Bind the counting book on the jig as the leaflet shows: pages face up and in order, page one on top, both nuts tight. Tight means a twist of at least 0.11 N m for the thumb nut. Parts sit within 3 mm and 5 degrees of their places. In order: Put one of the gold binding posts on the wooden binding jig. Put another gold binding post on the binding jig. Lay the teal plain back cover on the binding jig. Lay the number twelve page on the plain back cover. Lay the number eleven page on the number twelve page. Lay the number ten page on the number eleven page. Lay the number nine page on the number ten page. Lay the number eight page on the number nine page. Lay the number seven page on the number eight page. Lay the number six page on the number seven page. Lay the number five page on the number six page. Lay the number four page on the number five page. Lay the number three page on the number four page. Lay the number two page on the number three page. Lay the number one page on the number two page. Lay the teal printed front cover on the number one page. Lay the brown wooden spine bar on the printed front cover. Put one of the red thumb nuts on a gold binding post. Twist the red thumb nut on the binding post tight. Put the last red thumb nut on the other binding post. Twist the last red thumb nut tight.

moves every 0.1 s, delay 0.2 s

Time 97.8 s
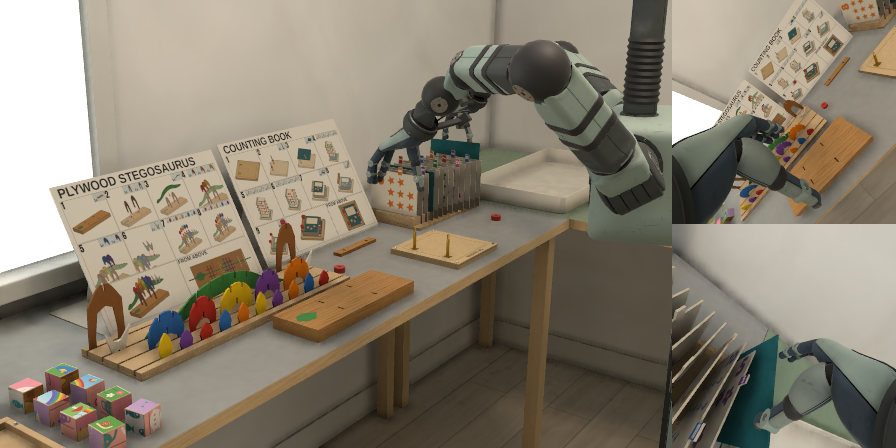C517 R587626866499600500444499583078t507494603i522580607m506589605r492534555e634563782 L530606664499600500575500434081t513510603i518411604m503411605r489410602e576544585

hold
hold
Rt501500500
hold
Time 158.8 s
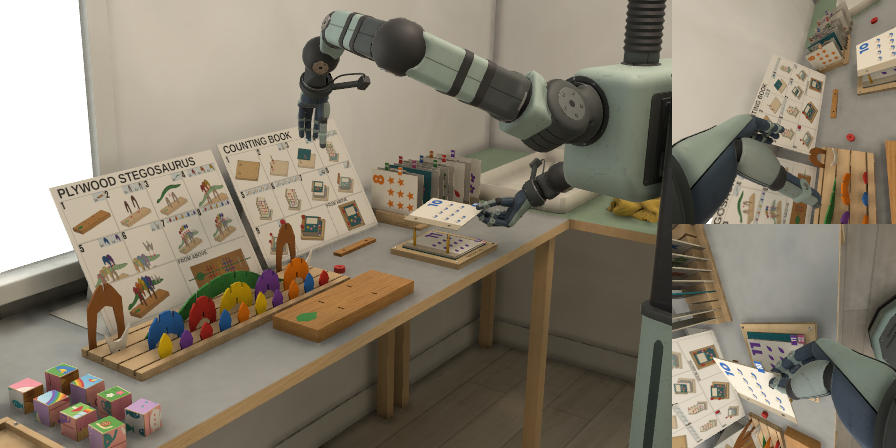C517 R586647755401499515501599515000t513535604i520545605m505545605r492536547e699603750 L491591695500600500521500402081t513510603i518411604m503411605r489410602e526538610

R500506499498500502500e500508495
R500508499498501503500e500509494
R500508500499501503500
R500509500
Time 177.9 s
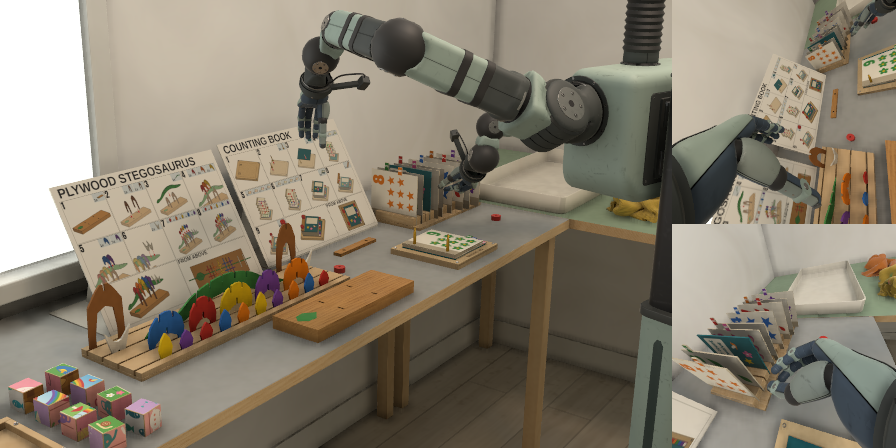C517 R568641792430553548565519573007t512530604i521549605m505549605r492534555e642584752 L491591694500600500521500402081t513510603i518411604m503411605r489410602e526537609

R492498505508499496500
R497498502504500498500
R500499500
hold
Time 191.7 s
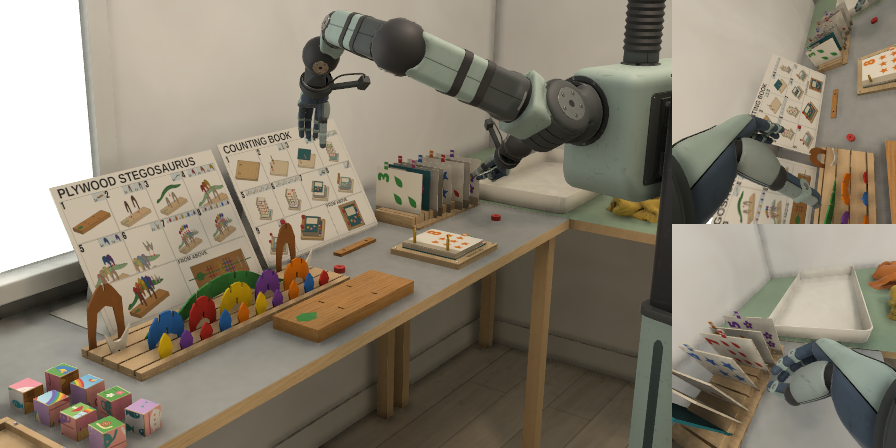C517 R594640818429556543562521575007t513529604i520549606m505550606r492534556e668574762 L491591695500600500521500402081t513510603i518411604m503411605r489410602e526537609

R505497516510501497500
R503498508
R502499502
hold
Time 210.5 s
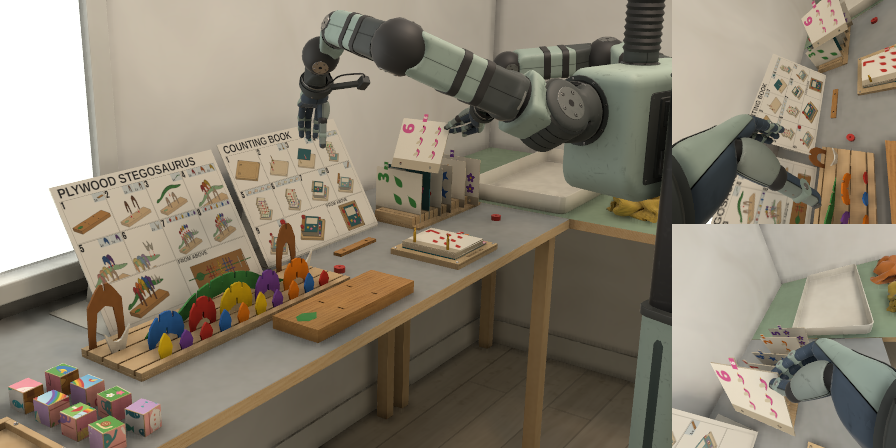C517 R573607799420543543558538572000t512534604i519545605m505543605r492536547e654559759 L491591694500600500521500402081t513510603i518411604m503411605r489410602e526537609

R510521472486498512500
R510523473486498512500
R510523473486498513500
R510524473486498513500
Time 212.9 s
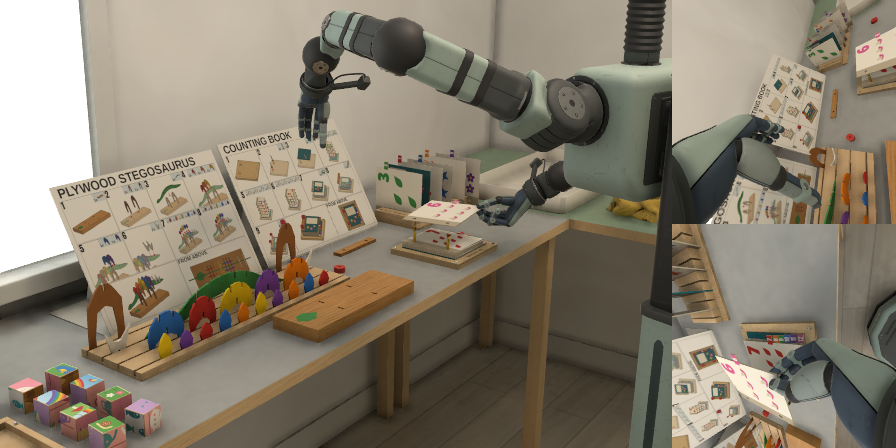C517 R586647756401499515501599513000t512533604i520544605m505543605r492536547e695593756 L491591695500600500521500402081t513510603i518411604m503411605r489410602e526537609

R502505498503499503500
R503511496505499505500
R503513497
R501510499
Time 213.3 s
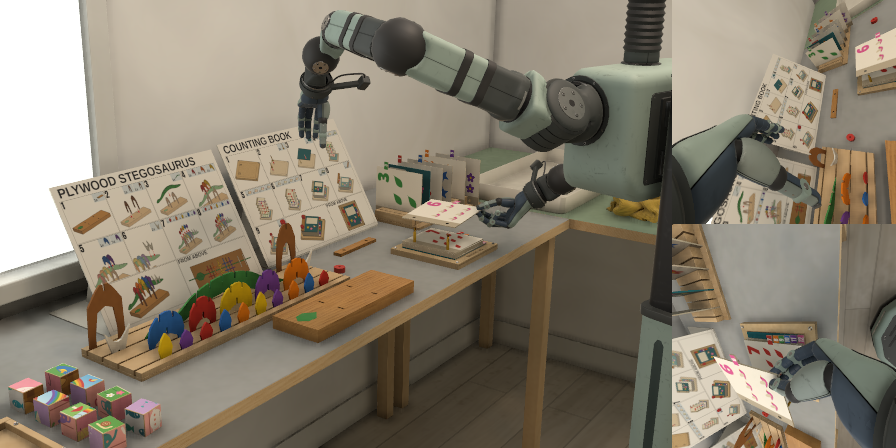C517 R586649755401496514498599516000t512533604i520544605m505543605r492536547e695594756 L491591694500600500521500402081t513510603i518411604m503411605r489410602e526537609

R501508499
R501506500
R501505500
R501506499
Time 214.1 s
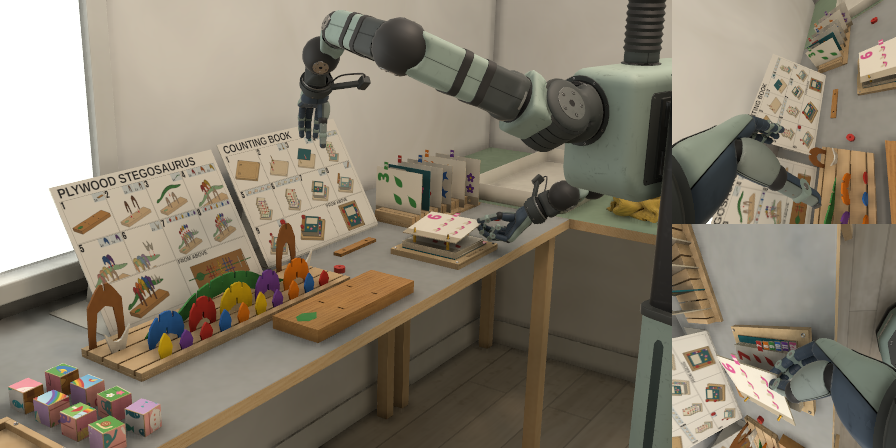C517 R586656755401494514497598519000t512533604i520544605m505543605r492536547e693600754 L491591695500600500521500402081t513510603i518411604m503411605r489410602e526537609

hold
hold
R501501499504500496500t500508497i499498499m500496498
R501502498508501490500t500501500i500499500m500499500
R500501496505502486500t500499500i500501500m500501500
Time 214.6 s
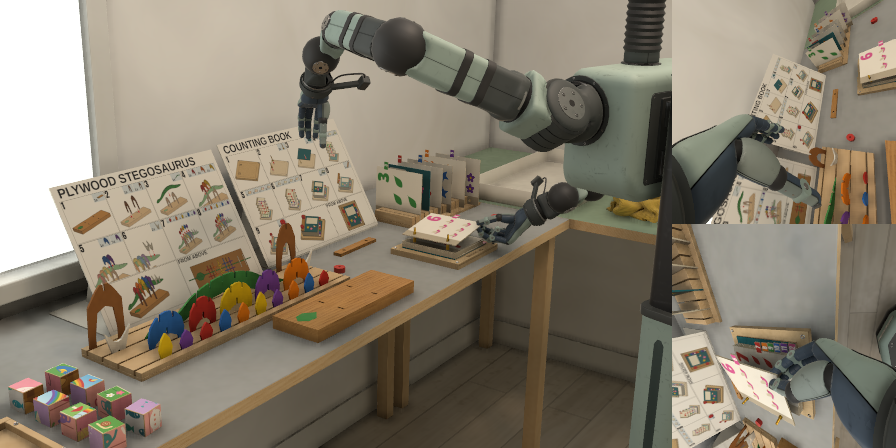C517 R586657755401495514497598520000t512533604i520544605m505543605r492536547e693600754 L491591695500600500521500402081t513510603i518411604m503411605r489410602e526537609

R500500496500503484500
R500499499497504484500t500500499i500501500m500501500
R500500500495505485500t500499500i500502500m500502500e477492506
R500501500494505485500
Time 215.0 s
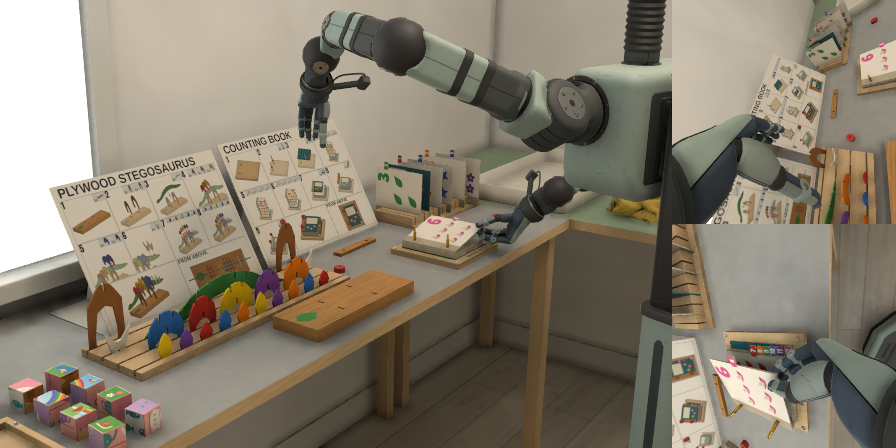C517 R586658754402513517517595525001t512531604i520545605m505545605r492536547e688597756 L491591695500600500521500402081t513510603i518411604m503411605r489410602e526537609

R501502501494504486500t500499500
R505503502494503489500t500501500
R511504503494502492500
R515504504494501497500
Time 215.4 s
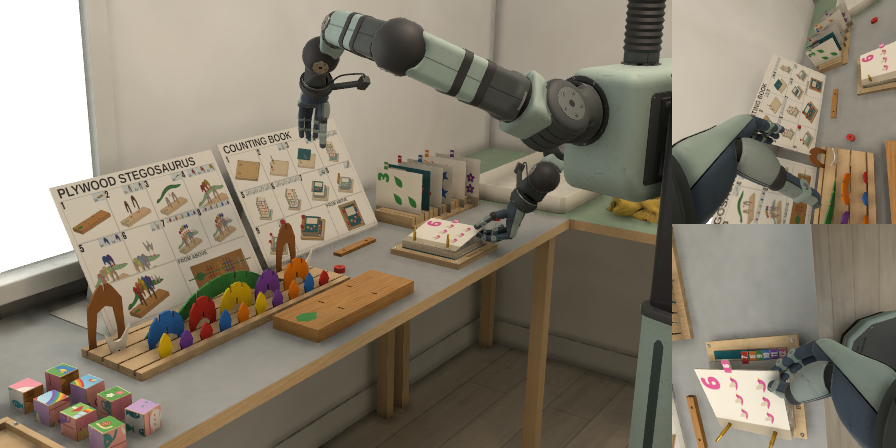C517 R586659754409535521538591515004t512531604i520547605m505546605r492536547e678594758 L491591694500600500521500402081t513510603i518411604m503411605r489410602e526537609

R518503507496500501500
R519497512500499501500t500499500m500501500r500500501
R517489518505498499500i500501500m500502500r500499504e516492501
R510486527511497496500t500498500r500499504e507492502
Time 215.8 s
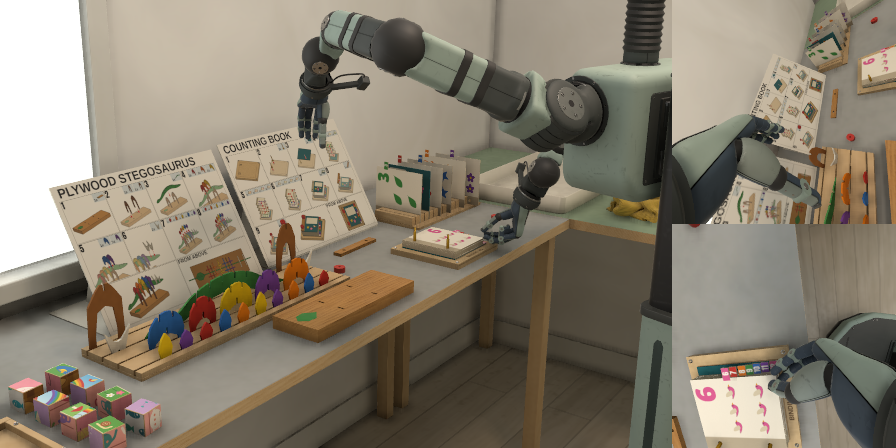C517 R592661757411542520544590507003t512532604i520548605m505547605r492536547e680592759 L491591694500600500521500402081t513510603i518411604m503411605r489410602e526537609

R505486536515496494500r500499504
R504487540517496493500r500499504
R505487540517496492500
R506486541517497491500m501501500r500499503
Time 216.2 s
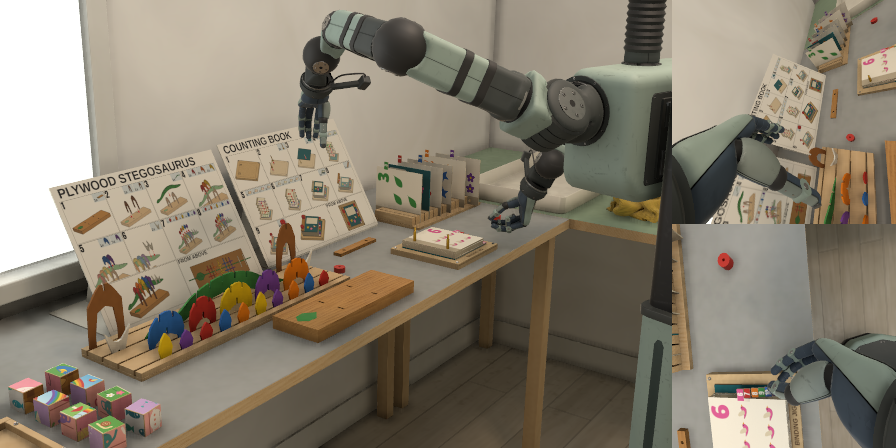C517 R597656768413543522548585522006t512530604i520548605m505548605r492535551e685588760 L491591694500600500521500402081t513510603i518411604m503411605r489410602e526537609

R506486541517497492500
R506487541517497492500
R507487542517498491500
R507488541517498491500
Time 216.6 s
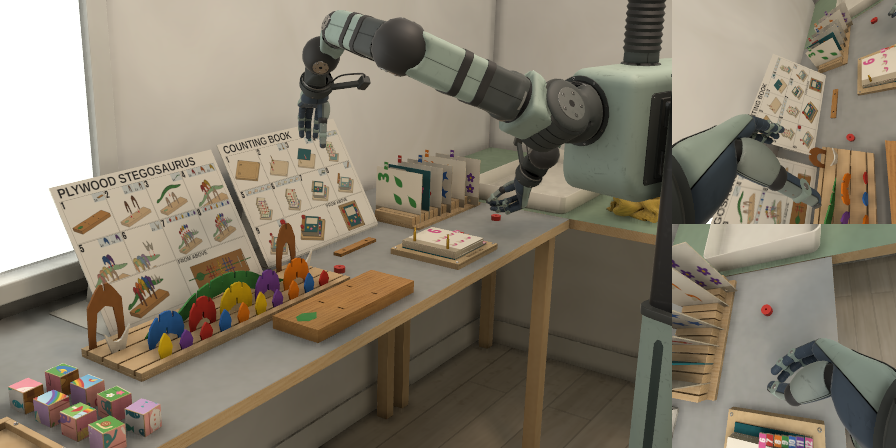C517 R599651784417548528555572542007t512530604i520549605m505549605r492534555e683583761 L491591695500600500521500402081t513510603i518411604m503411605r489410602e526537609

R507488542517498491500
R507488542516498491500
R507489542516498490500
R509489542516499490500
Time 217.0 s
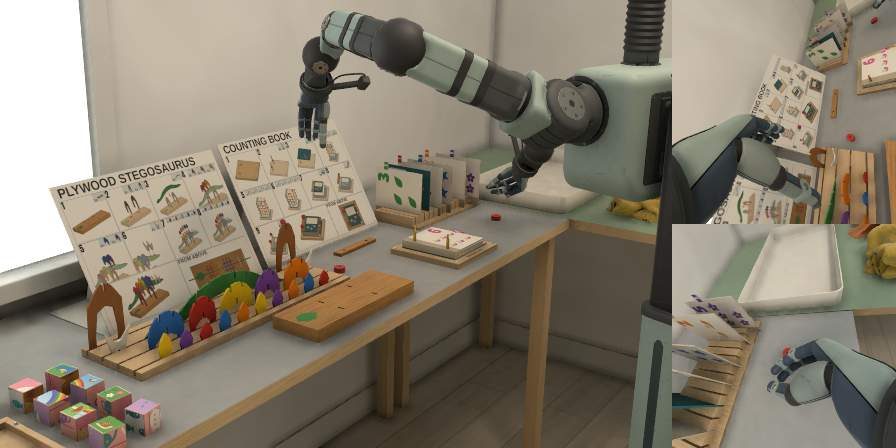C517 R602645806423551539562547562007t512530604i520549605m506549605r492534556e681579762 L491591695500600500521500402081t513510603i518411604m503411605r489410602e526537609

R509490542516498491500
R509490542516498490500
R510492541515498490500
R508494533512498492500
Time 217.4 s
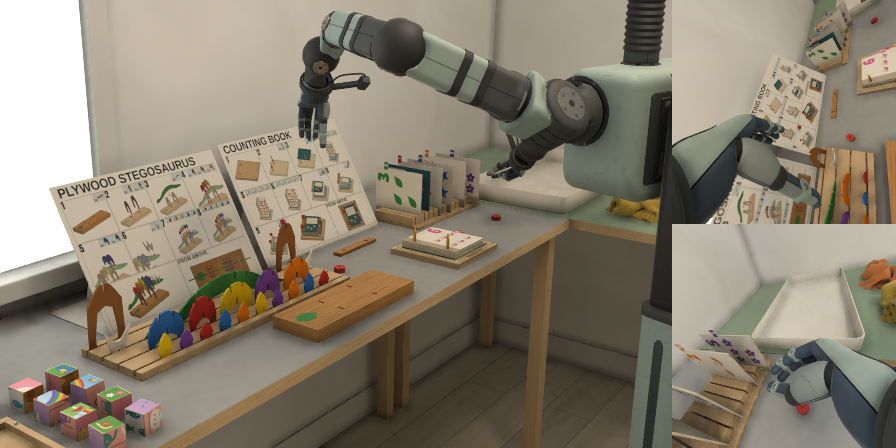C517 R606640825429551549566521572007t512530604i520549605m506549605r492534556e678576762 L491591695500600500521500402081t513510603i518411604m503411605r489410602e526537609

R506496524508498494500e491505499
R504497512504499497500
hold
R501499499
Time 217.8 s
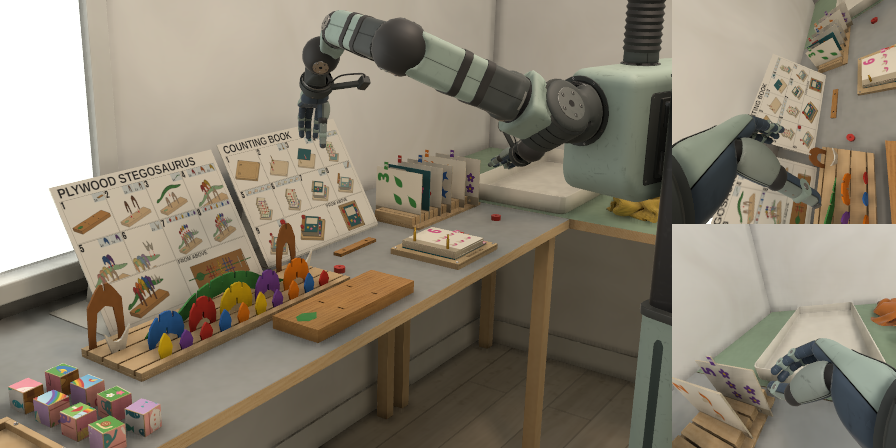C517 R609638841434551556565499576007t512530604i520549605m506549605r492534556e673576762 L491591695500600500521500402081t513510603i518411604m503411605r489410602e526538609

hold
R500500500
R496502503
R491504505500500501500
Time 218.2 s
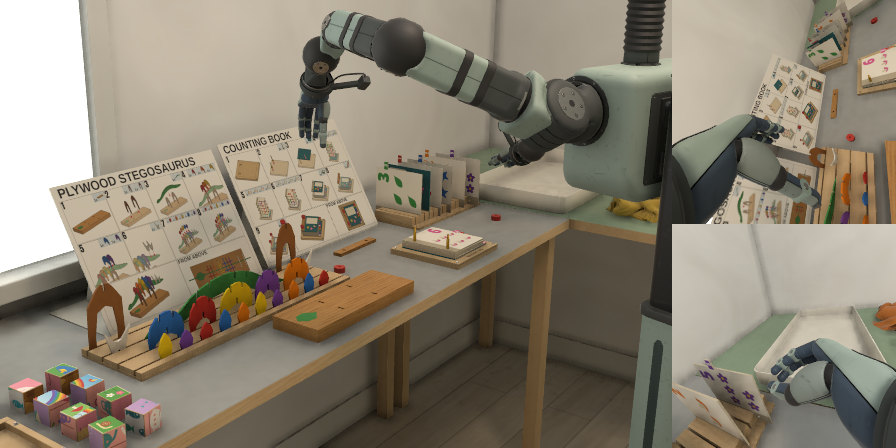C517 R609637842435551556564498577007t512530604i520549605m506549605r492534556e673576762 L491591694500600500521500402081t513510603i518411604m503411605r489410602e526538609

R491505505
R492504505
R492502506
R491500507
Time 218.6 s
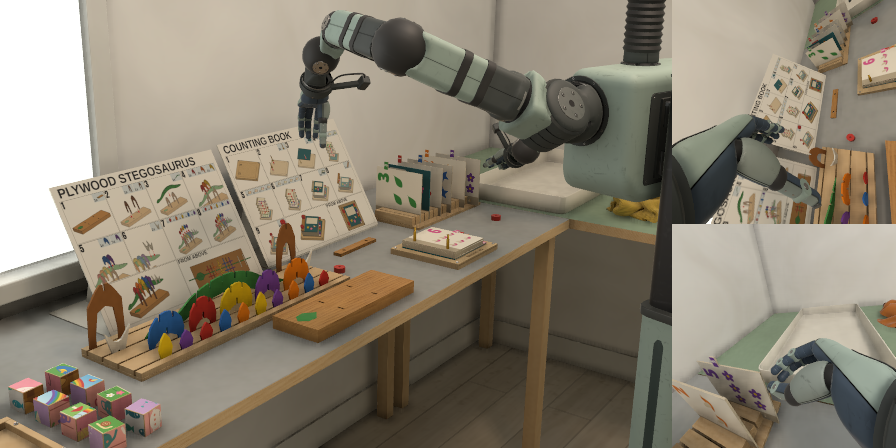C517 R606639844434550556564498576007t512530604i520549605m506549605r492534556e668579762 L491591695500600500521500402081t513510603i518411604m503411605r489410602e526537609

R493499506
R495499505
R496499504
R496499503
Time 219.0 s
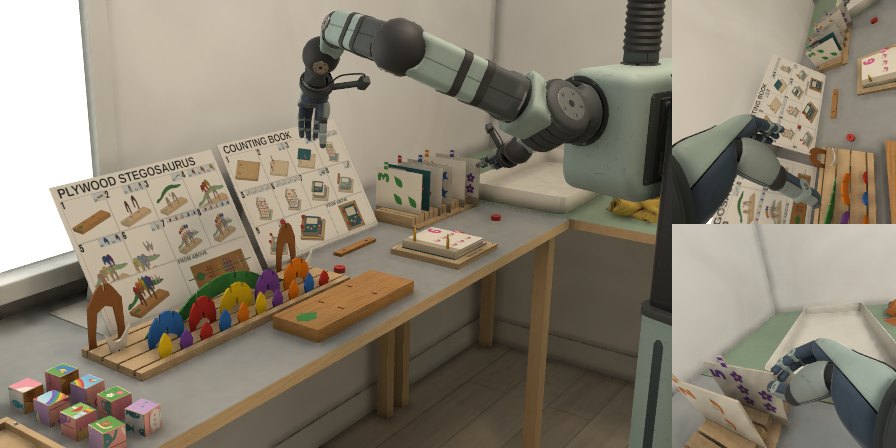C517 R602640847434550556564499577007t512530604i520549605m506549605r492534556e662581760 L491591695500600500521500402081t513510603i518411604m503411605r489410602e526538609

hold
R500499499
hold
hold
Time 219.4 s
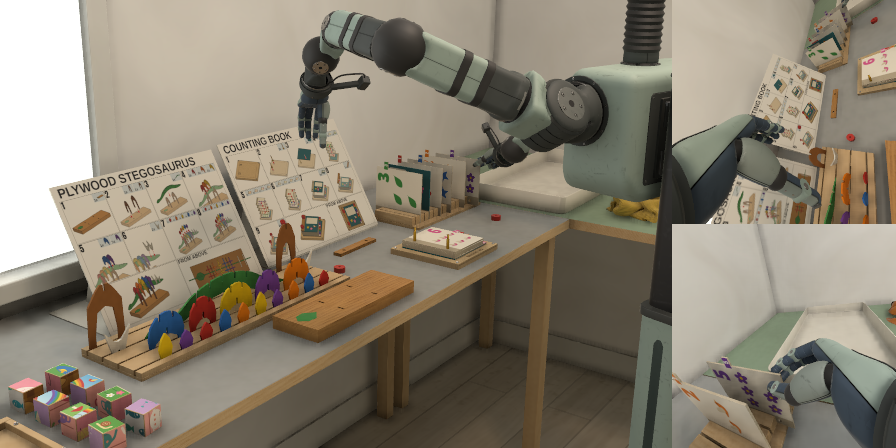C517 R600640849434550556564498577007t512530604i520549605m506549605r492534556e659583759 L491591695500600500521500402081t513510603i518411604m503411605r489410602e526538609

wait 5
Rt500503500i500497500m500497500
Rt500504500i500496500m500495500
Ri500496500m500495500
R502499499t500504500i499495500m500495500
Rt501503499i499499499m499499499
Rt501509496i499497498m499497497r500500498
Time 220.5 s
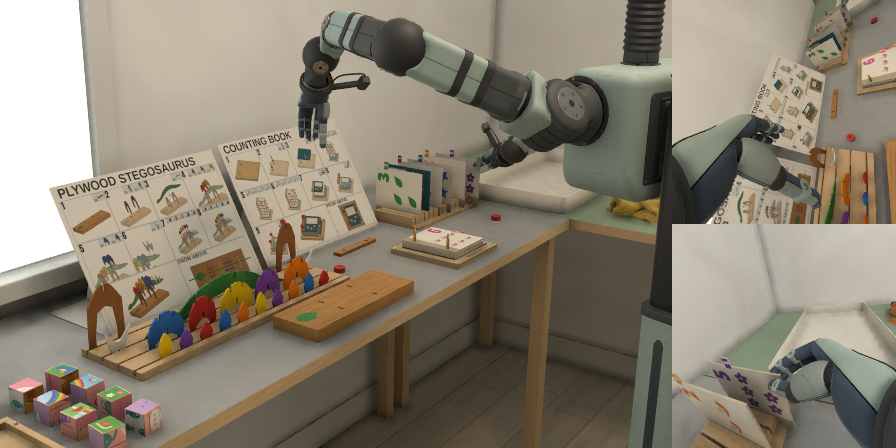C517 R600640849434550556564498577001t512532604i520546605m506546605r492534556e659583759 L491591695500600500521500402081t513510603i518411604m503411605r489410602e526538609

Rt502516493i498495497m499494496
R501499499i498493497m499493496r500500497
R501496499
R501492499r500500498
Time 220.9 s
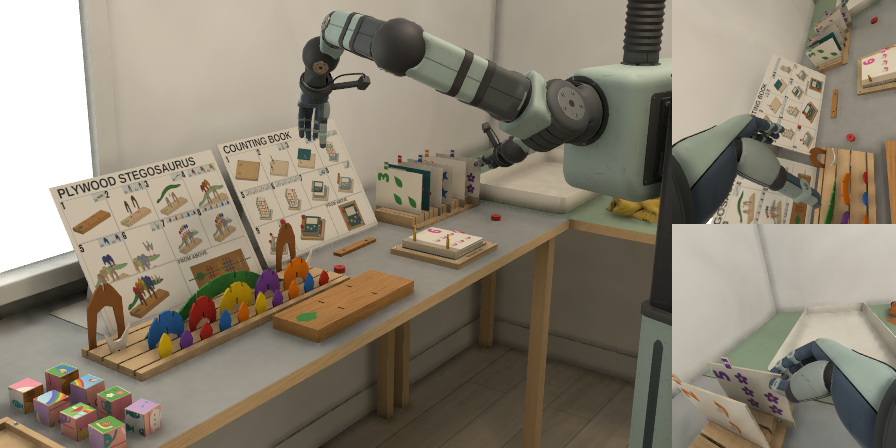C517 R600640849434550556564498576000t512534604i520545605m505545605r492534554e659583759 L491591695500600500521500402081t513510603i518411604m503411605r489410602e526538609

R502486499r500500498
R501481499r500500498
R501476500
R501474499r500500498
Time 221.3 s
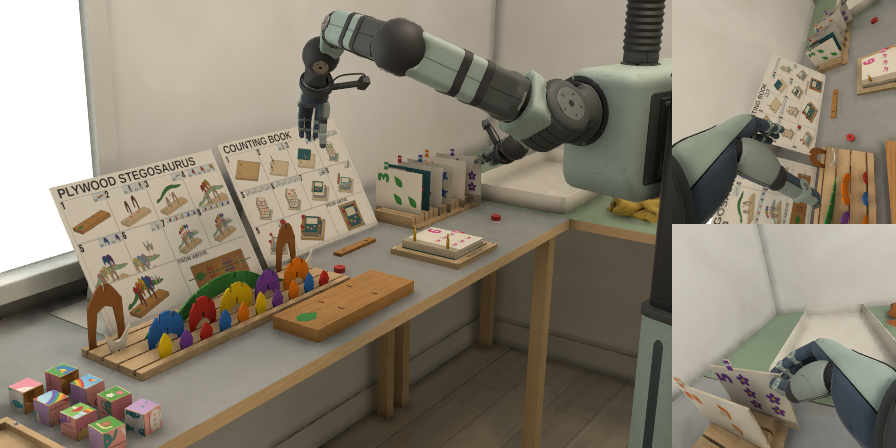C517 R600637849434550556564498576000t512534603i519545605m504545604r492534551e660580760 L491591695500600500521500402081t513510603i518411604m503411605r489410602e526538609

R501477499
R502484499
R501490500r500501498
hold
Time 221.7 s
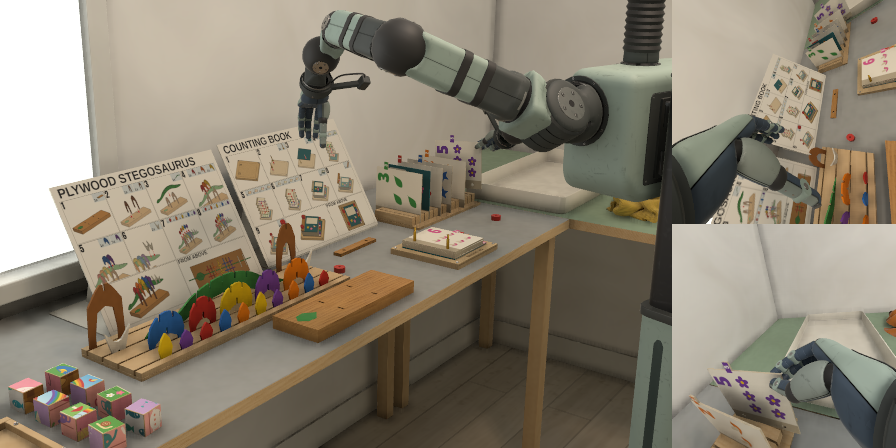C517 R600628849434550556564499576000t512534603i519545605m504544604r492534550e663574761 L491591695500600500521500402081t513510603i518411604m503411605r489410602e526538609

R501498499501500500500
hold
R502499499t501513494m501494497r499501499
R502492499
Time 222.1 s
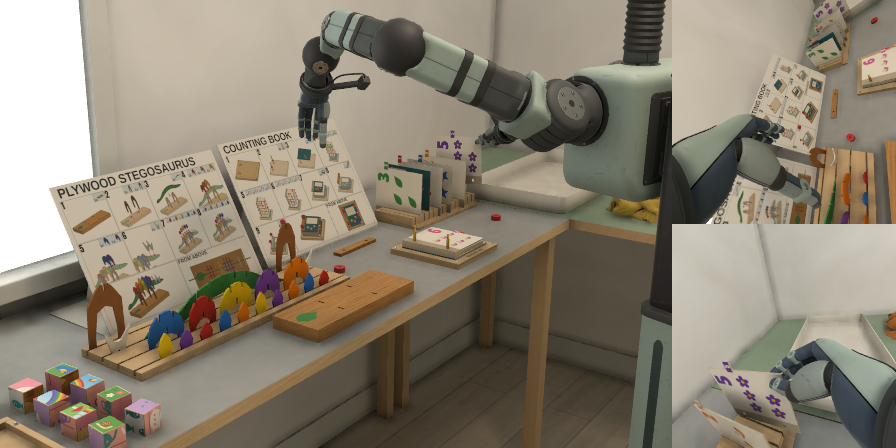C517 R600624849434550556564498576000t512534603i519545605m504544604r492535547e664572762 L491591695500600500521500402081t513510603i518411604m503411605r489410602e526538609

R501478499
R501463500
R501453499
R498451495499499502500
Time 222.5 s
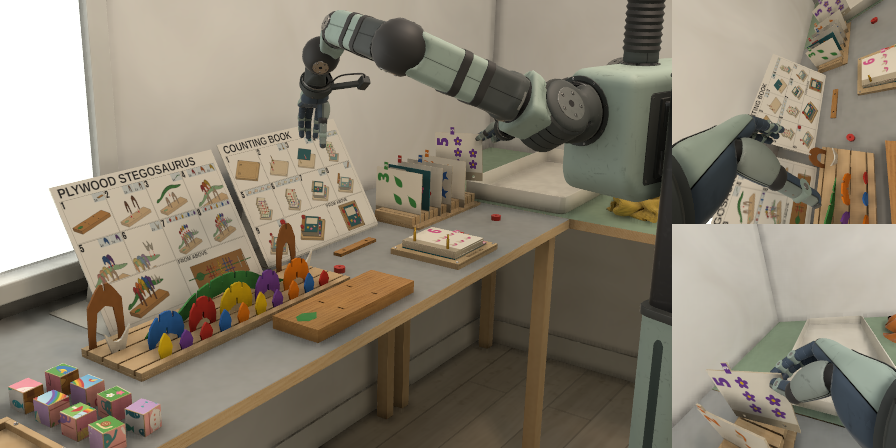C517 R600620849434550557565498576000t512534603i519545605m506544604r491536547e665570762 L491591695500600500521500402081t513510603i518411604m503411605r489410602e526538609

R493458489499496505500
R486473479498494509500
R481494469495492513500
R479508463493491515500
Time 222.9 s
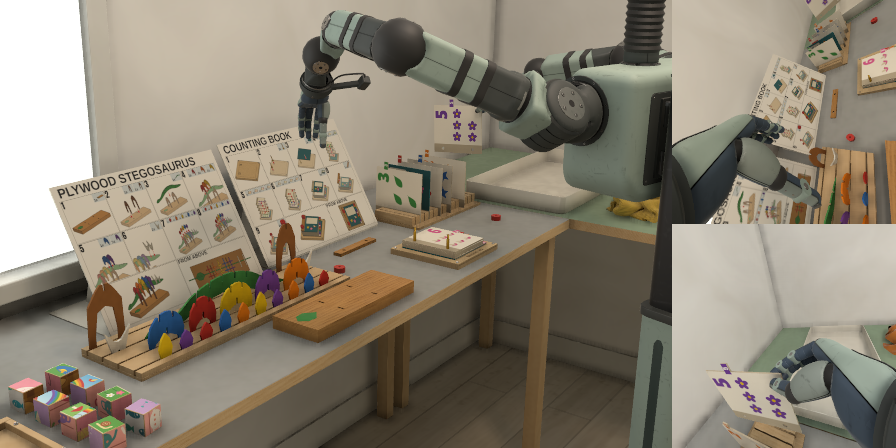C517 R598601846431548554562501578000t512534603i519545605m506544604r491536546e670560762 L491591694500600500521500402081t513510603i518411604m503411605r489410602e526538609

R481514461492492515500e513514502
R483516459491492514500
R486518458489492514500
R488520457487493514500
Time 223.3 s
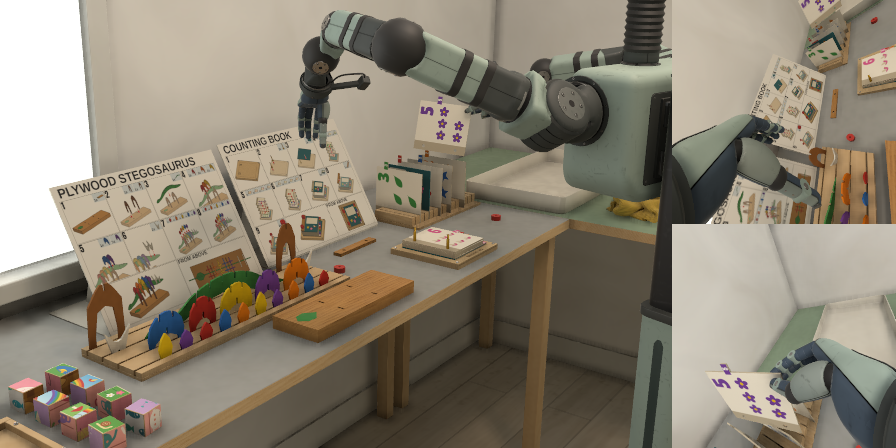C517 R588602831417536541551520584000t512534603i519545605m506544604r491536546e676562763 L491591695500600500521500402081t513510603i518411604m503411605r489410602e526538609

R491521458487494512500
R493523458486495511500
R495524458485495511500
R498524459484496511500
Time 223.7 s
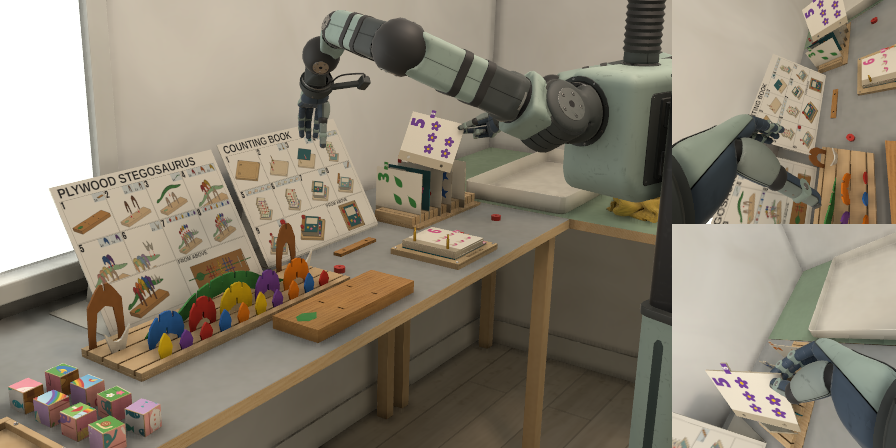C517 R583609815408526528537541583000t512534603i519545605m506544604r491536546e681567763 L491591695500600500521500402081t513510603i518411604m503411605r489410602e526538609

R500524460484497510500
R501524460484497509500
R503524461483498509500
R504524462482499508500
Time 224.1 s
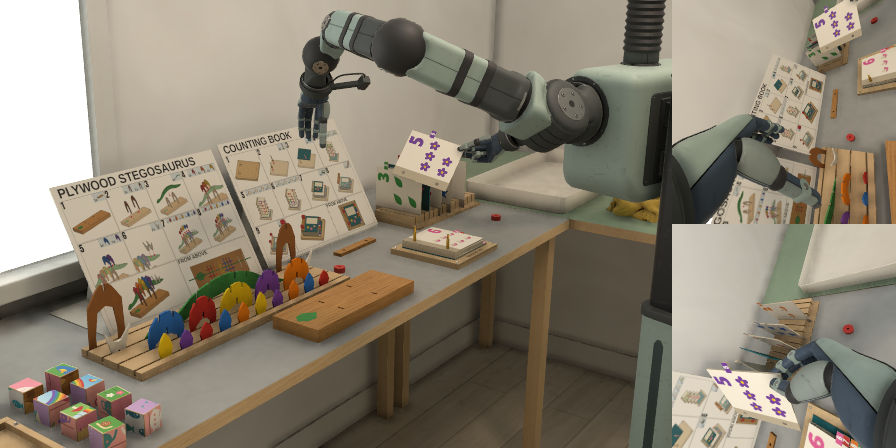C517 R580621794402514517522567571000t512534603i519545605m506545604r491536546e685573762 L491591695500600500521500402081t513510603i518411604m503411605r489410602e526538609

R505524463482499507500
R507523464482500507500e507517496
R508522465482501506500e508519495
R509522465482501506500
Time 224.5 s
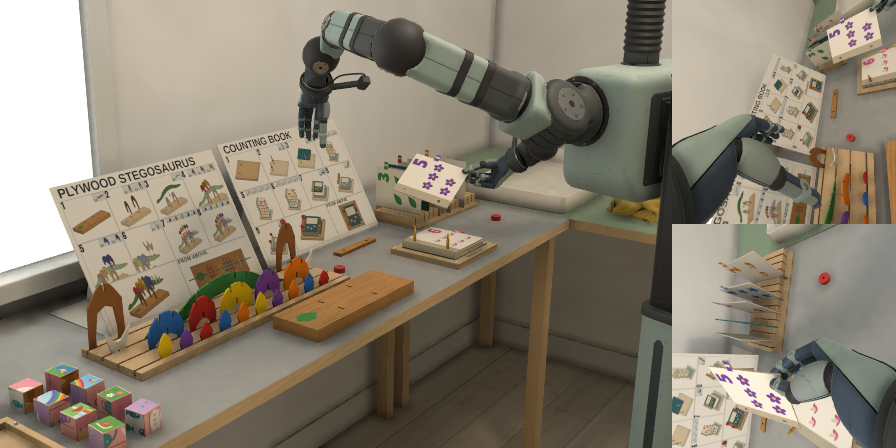C517 R581632777401506512511585551000t512534603i519544605m506545604r491536546e688580761 L491591695500600500521500402081t513510603i518411604m503411605r489410602e526538609

R510522466482502506500
R510519471484502505500
R508515477488501504500
R506509486493501502500
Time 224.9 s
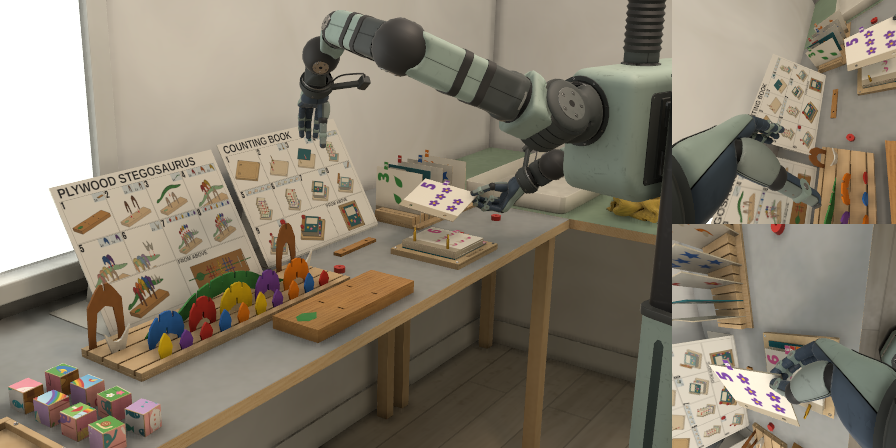C517 R584642762401500514504597526000t512534603i519544605m506545604r491536546e692587759 L491591695500600500521500402081t513510603i518411604m503411605r489410602e526537609

R503503494
R501500499499500500500
hold
hold
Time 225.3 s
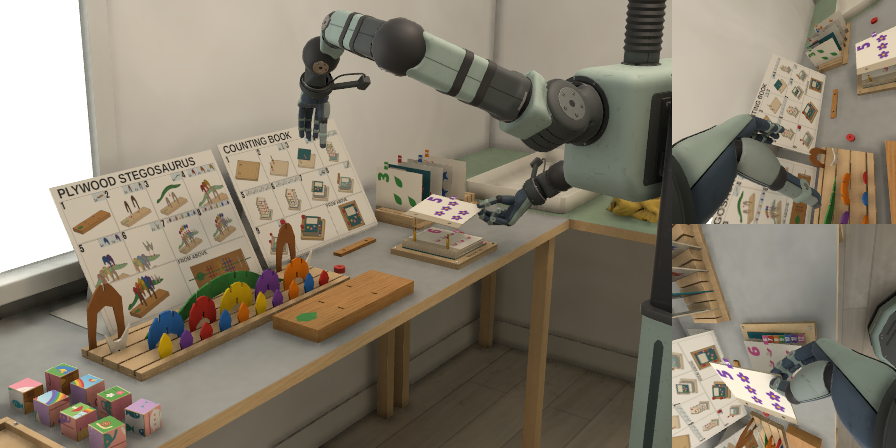C517 R586646756401498516501599514000t512534603i519544605m506545604r491536546e693591757 L491591694500600500521500402081t513510603i518411604m503411605r489410602e526537609

R500503499498501499500
R500507499497501498500
R500511499498501498500
R500513500
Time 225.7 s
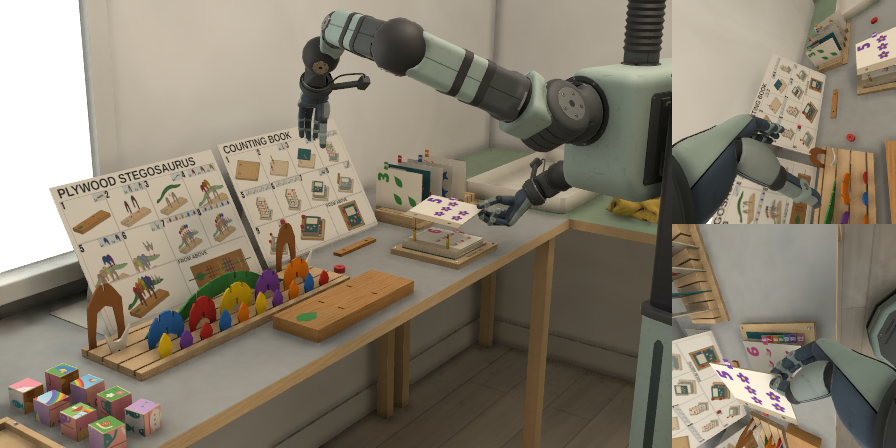C517 R586647756401499516501599513000t512534603i519544605m506545604r491536546e693590758 L491591695500600500521500402081t513510603i518411604m503411605r489410602e526537609

R501510500
R501507499
R501506499
R501506500
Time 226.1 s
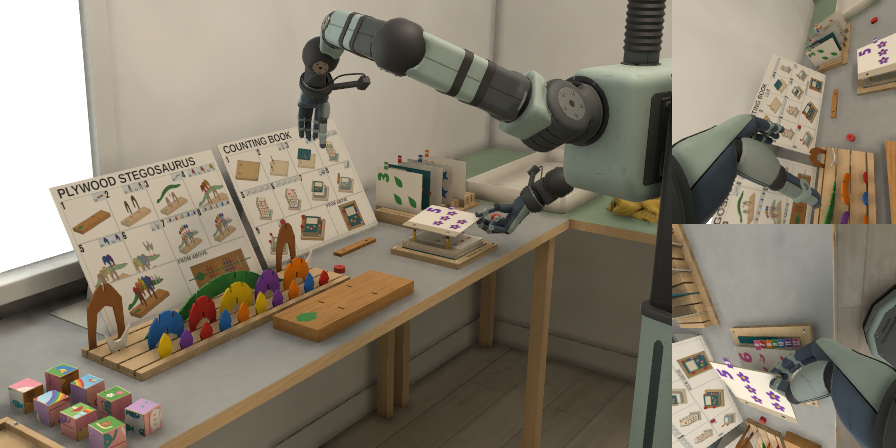C517 R586652756401502517503599510000t512534603i519544605m506545604r491536546e691592757 L491591695500600500521500402081t513510603i518411604m503411605r489410602e526537609

R501507500
R501507499501500499500
R501504499
R501501500
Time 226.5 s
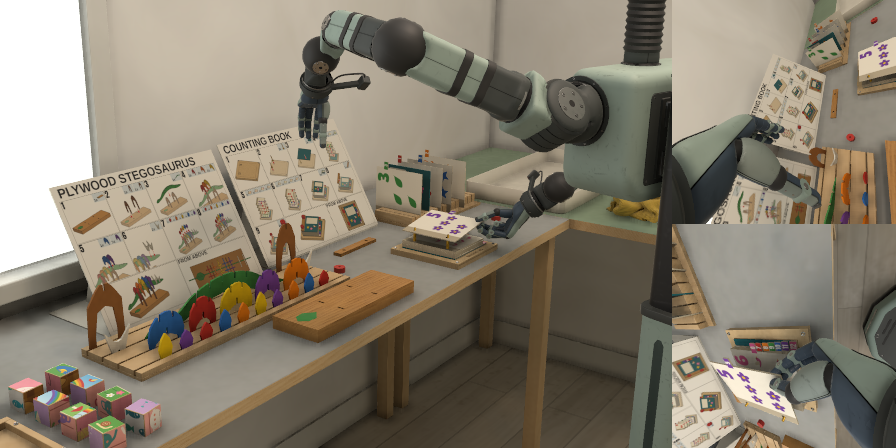C517 R586655756401502517503599510000t512534603i519544605m506545604r491536546e690594757 L491591694500600500521500402081t513510603i518411604m503411605r489410602e526537609

Rt500513495
hold
R501499499501500499500t500510497i499495498m499495498
R500500497505500495500t500504499i500499500m500498500
